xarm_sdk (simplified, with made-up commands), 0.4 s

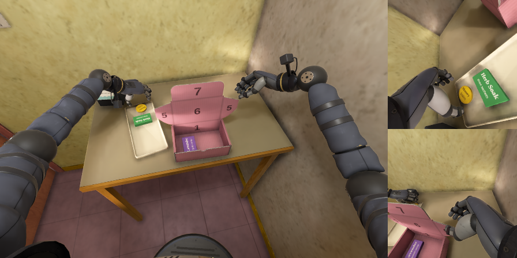R 638 -137 1010, -12 72 -69, 99 15 -1, 23, tips 15 28 124, 21 66 125, 4 65 125, -12 66 121, -28 68 109. L 716 297 869, 27 14 -95, -53 84 -2, 73, tips 15 -3 124, 21 -91 125, 4 -91 125, -12 -91 122, -27 -91 108. Base. Head 3 52. Camera 125 4 1443, 61 4 -79, 6 -100 0
right.set_servo_cartesian([638.1, -136.5, 1010.0, -179.0, -46.7, 98.2])
right.set_gripper_position(200)
right.move_thumb(14.8, 27.9, 124.1)
right.move_index(21.0, 65.7, 125.1)
right.move_middle(4.1, 65.3, 125.2)
right.move_ring(-12.0, 66.4, 121.2)
right.move_little(-27.9, 68.2, 108.9)
left.set_servo_cartesian([715.8, 296.9, 869.0, -178.6, 17.8, -147.2])
left.set_gripper_position(643)
left.move_thumb(15.2, -3.0, 124.2)
left.move_index(21.3, -90.6, 125.4)
left.move_middle(4.1, -90.7, 125.3)
left.move_ring(-12.3, -91.0, 122.0)
left.move_little(-27.1, -91.2, 108.5)
base.move(0.0, 0.0, 0.0)
head.move(3.5, 52.5)

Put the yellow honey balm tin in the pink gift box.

right.set_servo_cartesian([638.1, -136.5, 1010.0, -179.0, -46.6, 98.1])
right.set_gripper_position(202)
right.move_thumb(14.9, 27.5, 123.9)
right.move_index(21.1, 65.6, 125.1)
right.move_middle(4.1, 65.2, 125.2)
right.move_ring(-12.0, 66.0, 121.2)
right.move_little(-27.9, 68.1, 108.9)
left.set_servo_cartesian([715.5, 299.2, 846.3, -178.6, 18.0, -147.2])
left.set_gripper_position(644)
left.move_index(21.3, -90.8, 125.4)
left.move_middle(4.1, -90.9, 125.4)
left.move_ring(-12.3, -91.2, 122.0)
left.move_little(-27.4, -92.6, 108.4)
